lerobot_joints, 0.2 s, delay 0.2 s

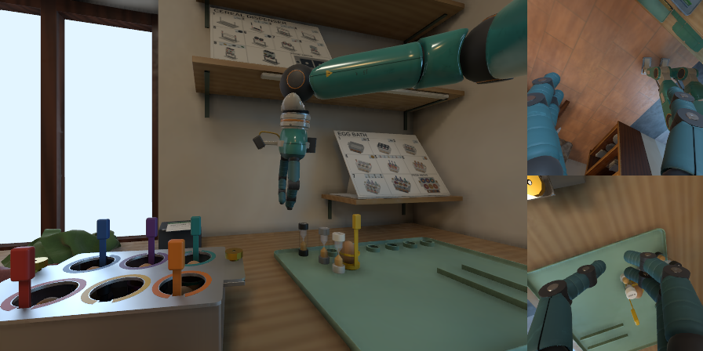R joints 100 103 -78 108 -81 82 -107, 454 -438 180, 15 -6 -99, 70 -70 14, 22, tips 0 -20 145, 12 19 147, -12 19 147. L joints 124 136 -86 127 -69 105 -71, 246 470 242, 0 0 -100, 0 -100 0, 126, tips 0 75 145, 12 -74 147, -12 -74 147. Torso joints 440. Base. Head -46 0. Camera 167 -65 231, 70 -72 0, -72 -70 0
{"right_j1.pos": 100.4, "right_j2.pos": 103.4, "right_j3.pos": -77.8, "right_j4.pos": 108.1, "right_j5.pos": -81.2, "right_j6.pos": 81.7, "right_j7.pos": -106.8, "right_grip.pos": 17, "right_thumb_x.pos": 0.0, "right_thumb_y.pos": -20.2, "right_thumb_z.pos": 145.1, "right_index_x.pos": 11.5, "right_index_y.pos": 18.7, "right_index_z.pos": 146.8, "right_middle_x.pos": -11.5, "right_middle_y.pos": 18.6, "right_middle_z.pos": 146.8, "left_j1.pos": 124.4, "left_j2.pos": 135.8, "left_j3.pos": -86.2, "left_j4.pos": 127.0, "left_j5.pos": -68.6, "left_j6.pos": 104.8, "left_j7.pos": -70.8, "left_grip.pos": 100, "left_thumb_x.pos": 0.0, "left_thumb_y.pos": 75.1, "left_thumb_z.pos": 145.4, "left_index_x.pos": 11.5, "left_index_y.pos": -74.0, "left_index_z.pos": 146.6, "left_middle_x.pos": -11.5, "left_middle_y.pos": -74.0, "left_middle_z.pos": 146.6, "t1.pos": 439.9, "forward.pos": 0.0, "left.pos": 0.0, "turn_left.pos": 0.0, "pan.pos": -45.9, "tilt.pos": 0.0}

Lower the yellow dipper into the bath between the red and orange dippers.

{"right_j1.pos": 94.1, "right_j2.pos": 118.7, "right_j3.pos": -79.9, "right_j4.pos": 107.2, "right_j5.pos": -78.8, "right_j6.pos": 75.0, "right_j7.pos": -109.5, "right_grip.pos": 17, "right_thumb_x.pos": 0.0, "right_thumb_y.pos": -20.3, "right_thumb_z.pos": 145.1, "right_index_x.pos": 11.5, "right_index_y.pos": 19.4, "right_index_z.pos": 146.8, "right_middle_x.pos": -11.5, "right_middle_y.pos": 18.8, "right_middle_z.pos": 146.8, "left_j1.pos": 124.4, "left_j2.pos": 135.8, "left_j3.pos": -86.2, "left_j4.pos": 127.0, "left_j5.pos": -68.7, "left_j6.pos": 104.8, "left_j7.pos": -70.8, "left_grip.pos": 100, "left_thumb_x.pos": 0.0, "left_thumb_y.pos": 75.1, "left_thumb_z.pos": 145.4, "left_index_x.pos": 11.5, "left_index_y.pos": -74.0, "left_index_z.pos": 146.6, "left_middle_x.pos": -11.5, "left_middle_y.pos": -74.0, "left_middle_z.pos": 146.6, "t1.pos": 439.9, "forward.pos": 0.0, "left.pos": 0.0, "turn_left.pos": 0.0, "pan.pos": -45.9, "tilt.pos": 0.0}
